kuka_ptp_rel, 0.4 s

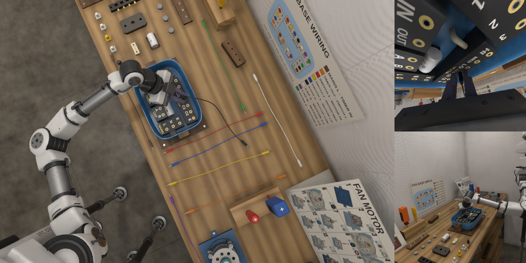R joints -71 68 78 100 -98 -76 45, 765 59 936, 23 -61 -76, 93 35 0, 16. Torso joints 671. Base. Camera 621 -109 1943, 8 5 -100, 58 -82 0

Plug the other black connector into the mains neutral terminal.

PTP_REL {A1 -0.45, A2 0.91, A3 -0.79, A4 0.14, A5 -0.60, A6 -0.92, A7 -0.63}
